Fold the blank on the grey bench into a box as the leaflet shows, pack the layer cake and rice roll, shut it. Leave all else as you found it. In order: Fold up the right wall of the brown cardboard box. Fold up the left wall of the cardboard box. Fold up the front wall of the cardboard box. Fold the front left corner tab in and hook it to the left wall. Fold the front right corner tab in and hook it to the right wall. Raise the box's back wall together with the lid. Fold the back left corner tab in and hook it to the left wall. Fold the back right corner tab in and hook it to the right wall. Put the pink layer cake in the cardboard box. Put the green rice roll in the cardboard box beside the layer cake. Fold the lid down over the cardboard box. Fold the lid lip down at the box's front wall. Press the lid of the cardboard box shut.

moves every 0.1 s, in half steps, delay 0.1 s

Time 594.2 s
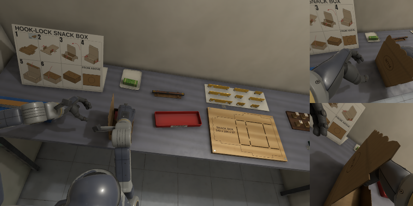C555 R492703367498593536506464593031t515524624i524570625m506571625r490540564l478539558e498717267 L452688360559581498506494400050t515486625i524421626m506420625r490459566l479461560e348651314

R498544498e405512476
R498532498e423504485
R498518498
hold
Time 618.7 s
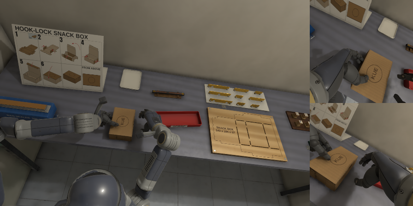C555 R517698358469592522492475596058t515510624i523584625m506584625r490540566l479539559e514712273 L479702361568573511555460427059t515489624i524415625m507416625r490459566l479461560e383655321

R531442475t500478499i500521499m500523500 L455444484506524500500t501521500i500479499m500478500e436474503
R546440458 L443440469504524500500t501515498e424472499
R556440450i500506499 L440440461504526502500e418478492
R558442449m500502500 L440440459504526502500t500503499e424476489
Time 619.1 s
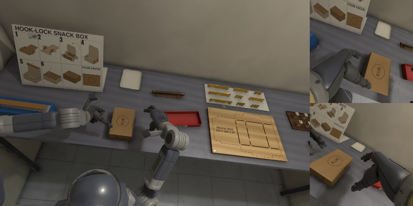C555 R524687353469592522492474596096t515489623i523604625m506606625r491540566l479539559e524706274 L469691356569573502543462418096t515510623i524394624m507395625r490459566l479461560e367649320

R552450452t500499500 L444446463504522500500
R544456460 L451456470502518500500
R531468471e528474489 L465468478502514500500
R519480483 L479478485502510500500
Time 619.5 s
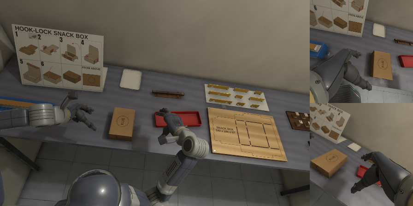C555 R536676343469592522492474596096t515488623i524606624m506607625r491540566l479539559e532700272 L458680348568573493529465411096t515513623i524394624m507394625r490459566l479461560e354646317

R508490490 L490488492
hold
hold
R498498498
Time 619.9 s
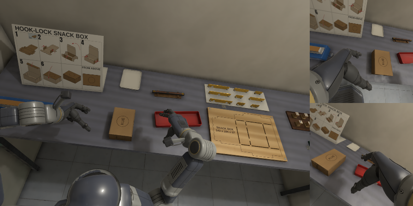C555 R537675342469592522492475596096t515488623i524606624m506607625r491540566l479539559e534699271 L456678348567573492527465410096t515513623i524394624m507394625r490459566l479461560e353646317

hold
hold
hold
hold
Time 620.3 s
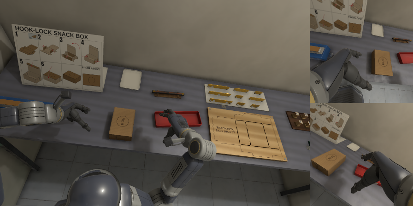C555 R537675342469592522492475596096t515488623i524606624m506607625r491540566l479539559e534698271 L457678348567573492527465410096t515513623i524394624m507394625r490459566l479461560e353646317

hold
hold
hold
hold
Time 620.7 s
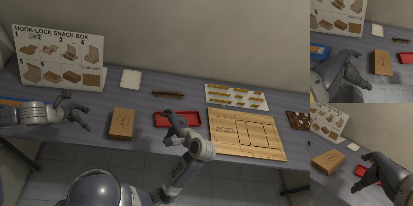C555 R537675342469592522492475596096t515488623i524606624m506607625r491540566l479539559e534699271 L457678348567573492527465410096t515513623i524394624m507394625r490459566l479461560e353646317

done
